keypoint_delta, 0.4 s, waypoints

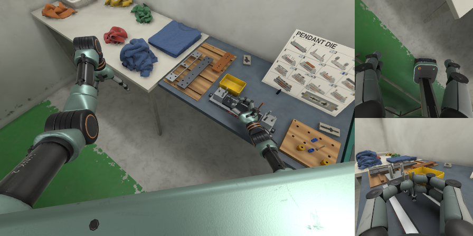R 316 655 490, -25 0 97, 97 0 25, 0, tips 0 -10 129, 12 7 130, -12 7 130. L -318 590 497, 0 100 0, 99 0 14, 126, tips 0 75 145, 12 -74 147, -12 -74 147. Base. Camera 736, 0 87 50, 100 0 0

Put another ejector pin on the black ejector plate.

R500502500501501500501501500t500501499i500498499m500499499 L500500500 B500500500
